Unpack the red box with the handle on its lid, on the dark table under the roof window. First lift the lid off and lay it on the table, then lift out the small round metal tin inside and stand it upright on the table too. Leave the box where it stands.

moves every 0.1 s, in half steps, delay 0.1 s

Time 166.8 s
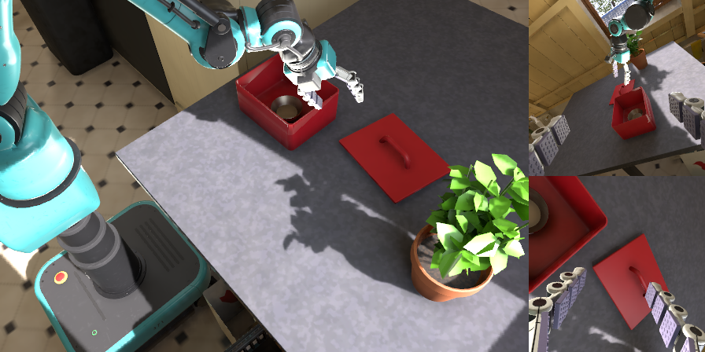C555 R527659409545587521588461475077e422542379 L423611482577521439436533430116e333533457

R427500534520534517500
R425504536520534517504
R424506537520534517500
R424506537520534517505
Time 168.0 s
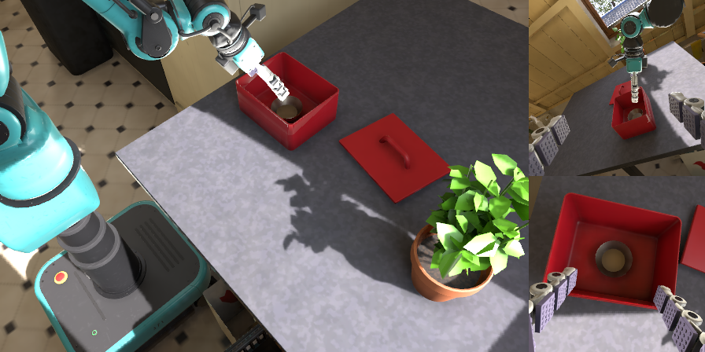C555 R491663427535590527563499422096e407536382 L423611482577521439436533430116e333533457

hold
hold
hold
hold
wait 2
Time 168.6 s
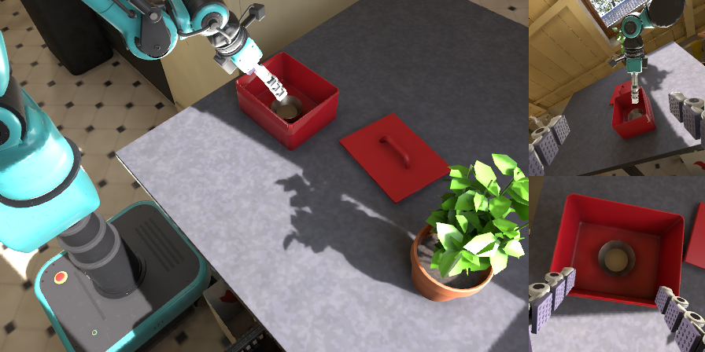C555 R491663427535590527562500422099e407536382 L423611482577521439436533430116e333533457

hold
R500498497
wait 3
R504512504500500500497
R511528511
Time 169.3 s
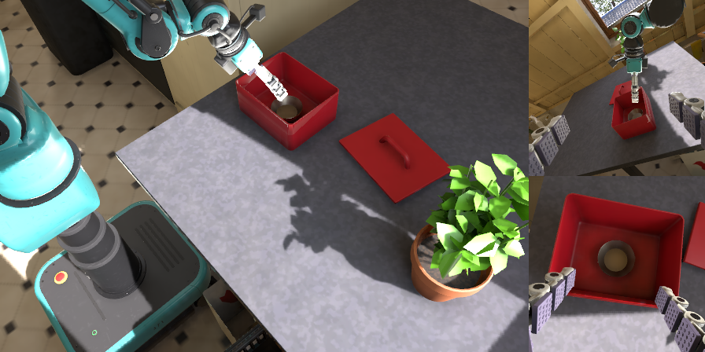C555 R491664427535590527562500422099e407536382 L423611482577521439436533430116e333533457

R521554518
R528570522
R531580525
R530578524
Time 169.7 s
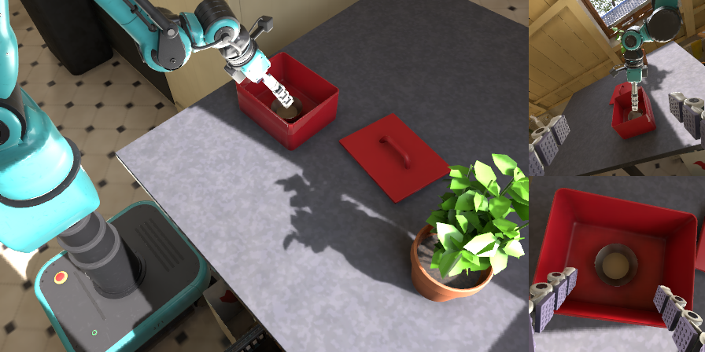C555 R495674431535590527562500422096e417541387 L423612482577521440436533430116e333533457

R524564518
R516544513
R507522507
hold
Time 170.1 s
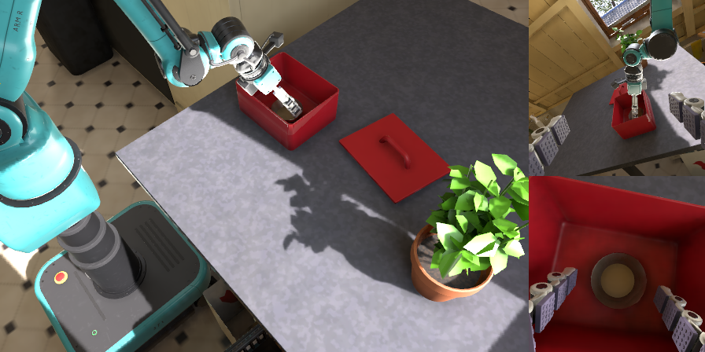C555 R500685434535590527562500422096e430550394 L423612482577521440436533430116e333533457

hold
hold
R500496480499500501496
R500498463497502503494
R504510459497502506500
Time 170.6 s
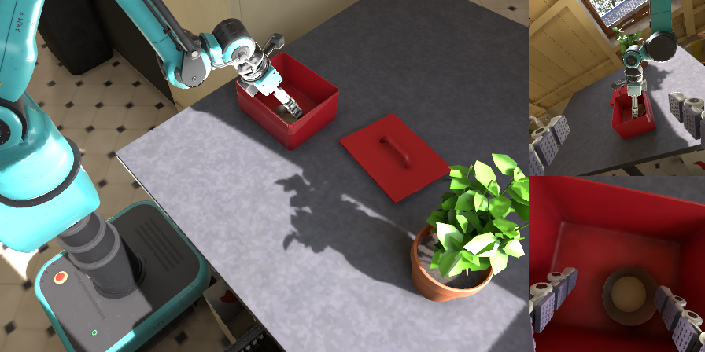C555 R500686434535590527562500422096e431551394 L423611482577521439436533430116e333533457

R508524469
R513532484
R510530499499500501500
R507520504
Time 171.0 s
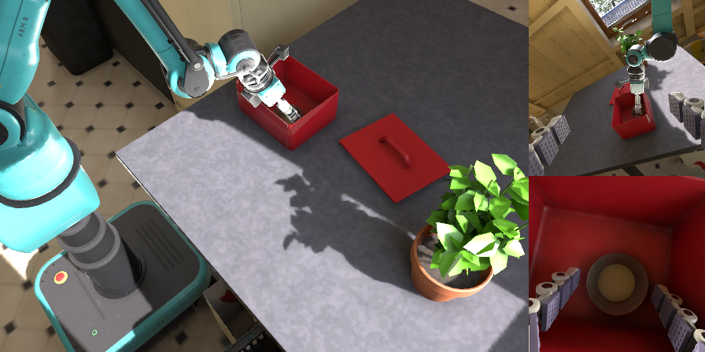C555 R501690428533591526561500421090e434553393 L423611482577521440436533430116e333533457

hold
hold
hold
R497498500500500500460
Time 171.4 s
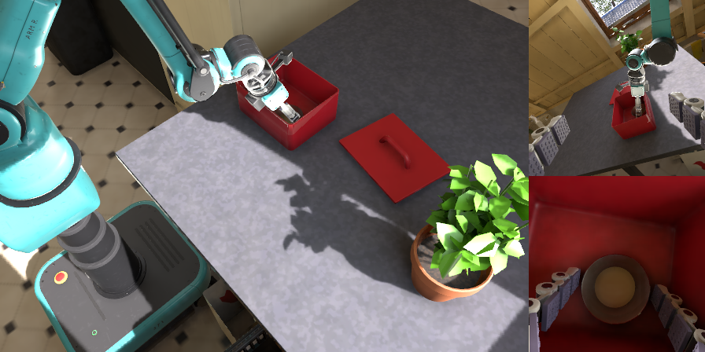C555 R503692429532591525561500421090e437555394 L423611482577521439436533430116e333533457

R497498500500500500460
R499496499500500500460
R499496499500500500460
R500494500500500500490
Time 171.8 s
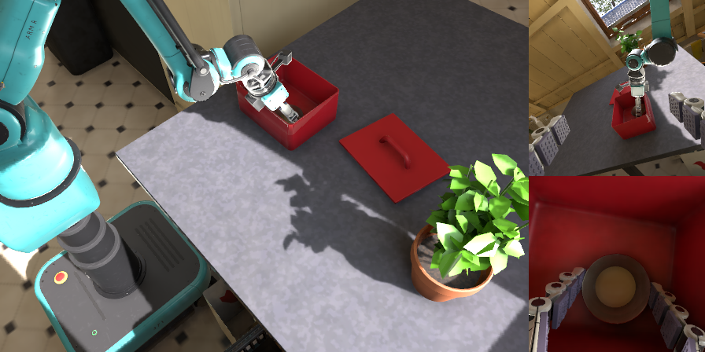C555 R502693429532591525561500421078e437555394 L423611482577521439436533430116e333533457

R499476501500500500490
R499452504500500500490
R497422509
R497400511
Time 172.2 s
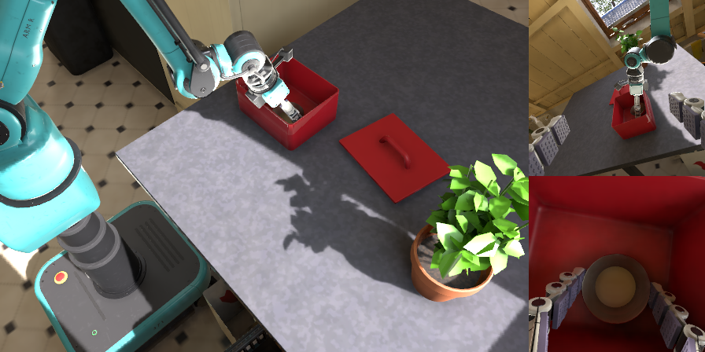C555 R503689429532592525561500421078e434553393 L423612482577521439436533430116e333533457

R496386513
R497386511
R499406510
R499430507
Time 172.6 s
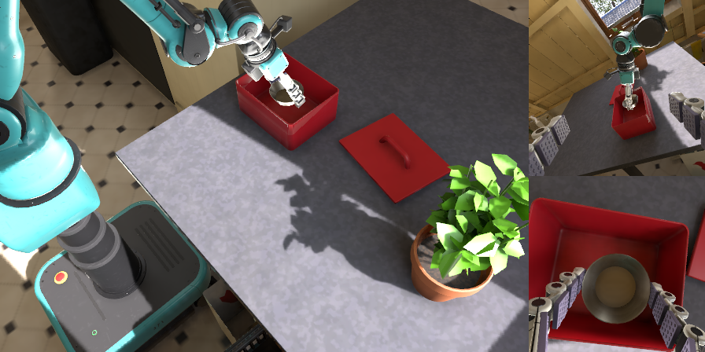C555 R502671431531592525561500421078e420542388 L423611482577521439436533430116e333533457

R499460504
hold
hold
hold
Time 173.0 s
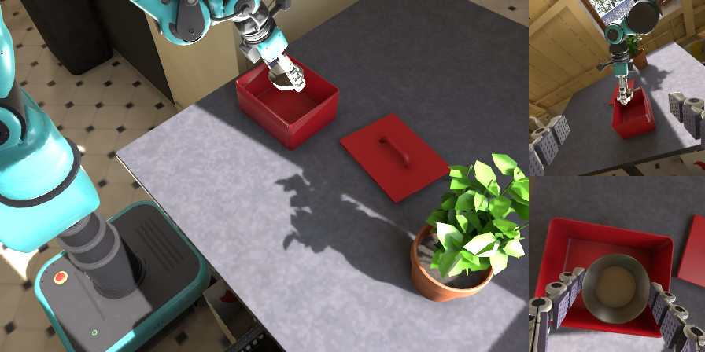C555 R502662432532591525561500421078e414538385 L423612482577521439436533430116e333533457

R499496499
R500496494
R504496482500504500500
R512498462500506500500
R521498433500510500500
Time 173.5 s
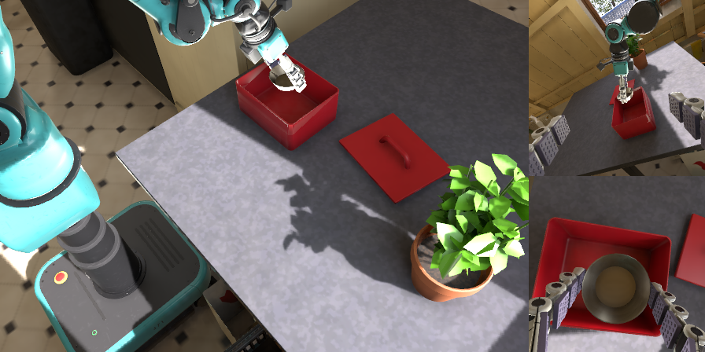C555 R503662431532591525561500420078e414538385 L423612482577521439436533430116e333533457

R528496409499512499500
R533496392499516499500
R536496387499518499500
R537500385500518500500
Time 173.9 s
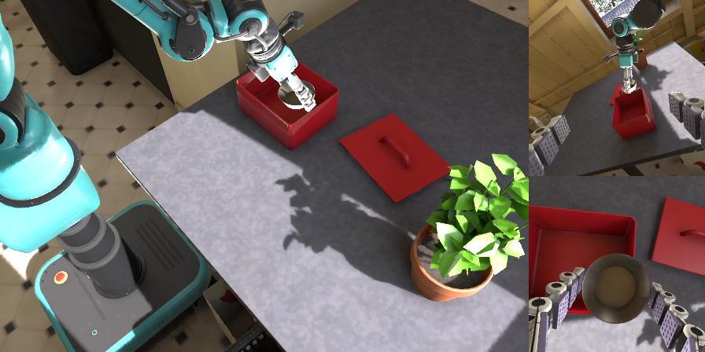C555 R508662415534591522554500416078e415538381 L423611482577521439436533430116e333533457

R537506385500516500500
R535522388499516499500
R532538397499516499500
R526562416497514500500
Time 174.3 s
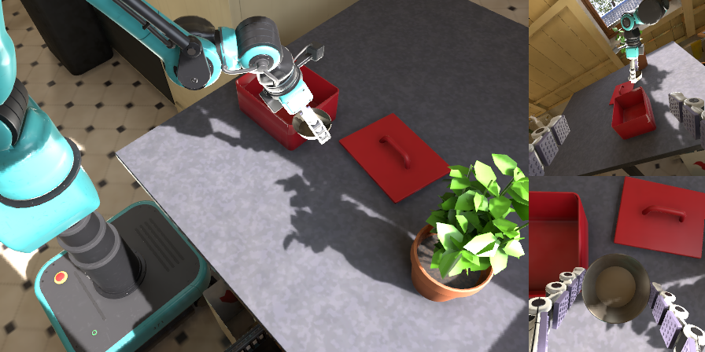C555 R515665395536591519546501411078e418539375 L423611482577521439436533430116e333533457

R519582435497510500500
R512596459
R505596477
R499582490
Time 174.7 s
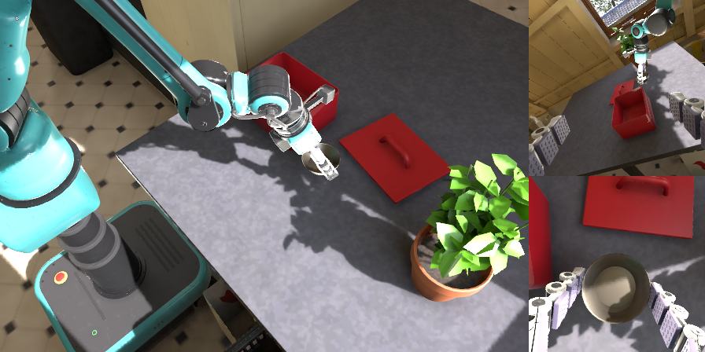C555 R519680384538591517541500409078e431547372 L423612482577521440436533430116e333533457

R497562497
R496542499
R496528501
R497516500
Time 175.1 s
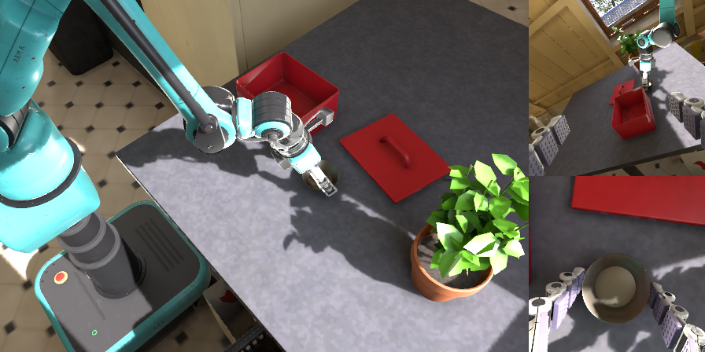C555 R519692383538591516540499409078e442556371 L423611482577521440436533430116e333533457

hold
R497498500
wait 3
R499496501500500500520
hold
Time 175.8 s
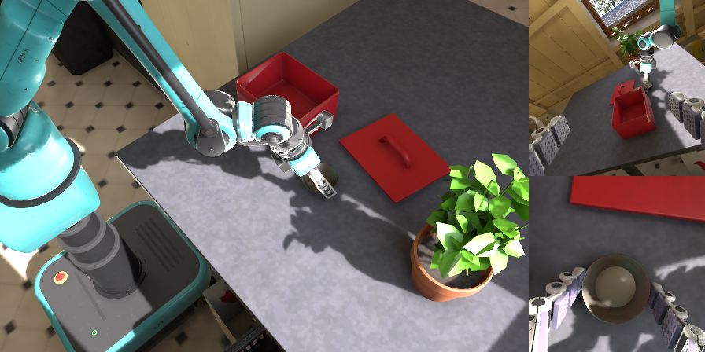C555 R519694383537591516540500409078e443557371 L423611482577521440436533430116e333533457

hold
hold
hold
hold
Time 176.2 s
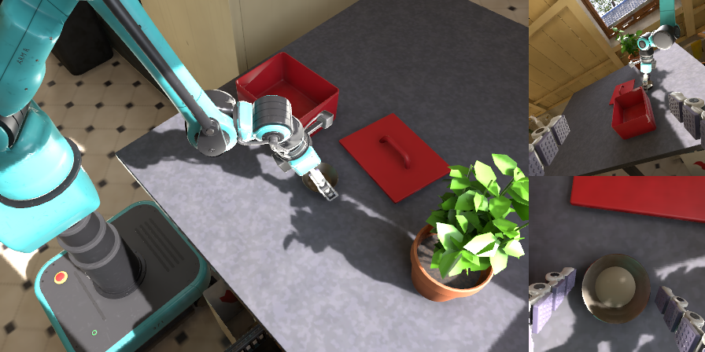C555 R519694383537591516540500409098e443557371 L423611482577521440436533430116e333533457

R496494499
R491482497
R486466494501500499505
R476444490
R469426486503500494510
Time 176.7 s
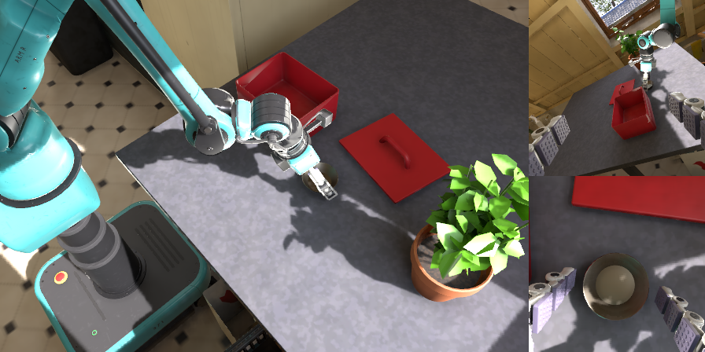C555 R518691383537591516540500409099e441555371 L423612482577521439436533430116e333533457

R465412485506500486500
R462404485510502479505
R462406485511500474500
R466414486511500474500
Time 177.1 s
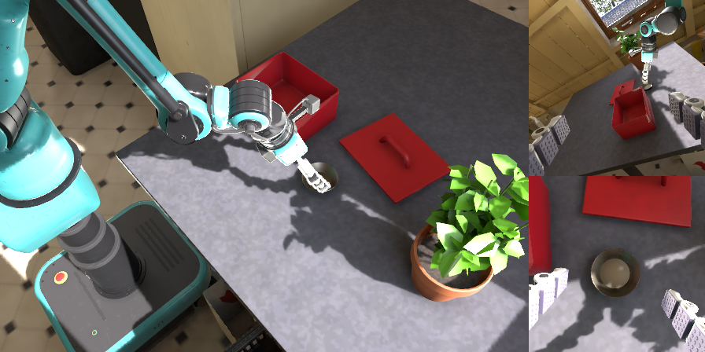C555 R513677380543588519540500408114e429545369 L423611482577521439436533430116e333533457

R473432487508500480500
R480452492507500484500
R490472496
hold
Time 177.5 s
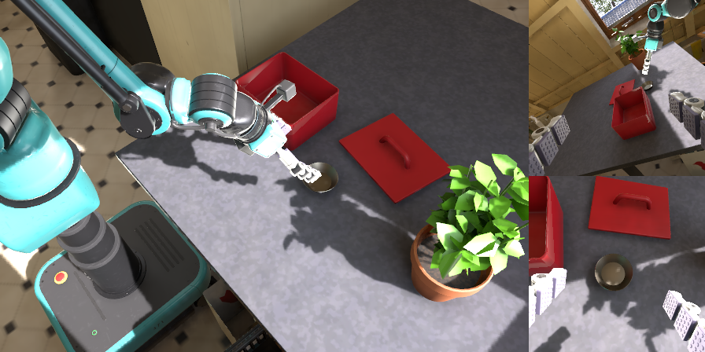C555 R508665378554581524540500408114e416538367 L423611482577521439436533430116e334533457

hold
R497496500
hold
hold
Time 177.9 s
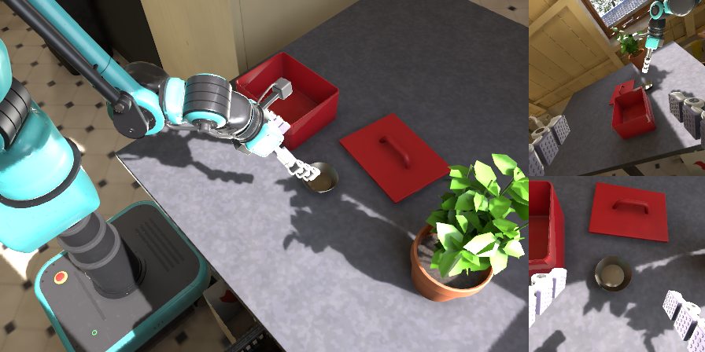C555 R507664378555580524540500409114e414537367 L423612482577521439436533430116e334533457

hold
hold
R497496500
hold
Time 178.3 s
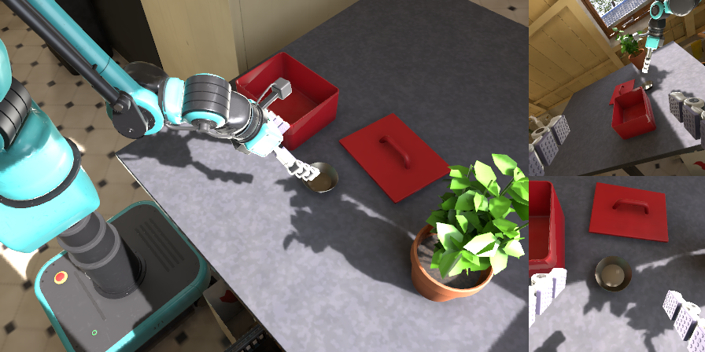C555 R507664378555580524540500409114e414537367 L423611482577521439436533430116e334533457

hold
hold
hold
hold
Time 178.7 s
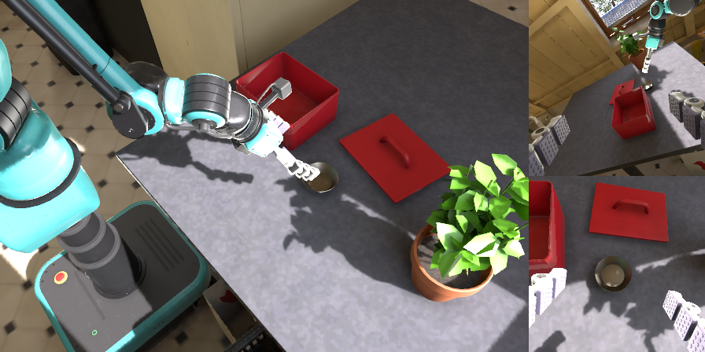C555 R507664378555580524540500409114e414537367 L423611482577521439436533430116e334533457

done
